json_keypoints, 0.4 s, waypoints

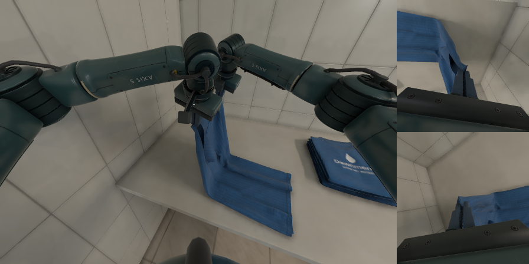R 685 -86 1138, 50 3 -87, -44 -85 -28, 5. L 490 9 1133, 42 6 -91, 46 85 27, 3. Base. Head 0 36. Camera 117 0 1364, 81 0 -59, 0 -100 0
{"right": {"points": [625.4, -89.4, 1241.5, 690.6, -75.5, 1141.0, 679.6, -96.4, 1134.0]}, "left": {"points": [439.7, 1.0, 1241.9, 495.4, 18.4, 1136.4, 484.7, -1.3, 1130.1]}, "base": [0.0, 0.0, 0.000], "head": [0.001, 0.629]}

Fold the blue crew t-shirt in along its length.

{"right": {"points": [617.9, -104.7, 1241.9, 682.2, -90.2, 1140.9, 671.2, -111.3, 1133.9]}, "left": {"points": [431.4, -13.0, 1242.0, 486.3, 4.7, 1136.1, 475.2, -15.7, 1129.6]}, "base": [0.2, -0.2, 0.000], "head": [0.003, 0.629]}
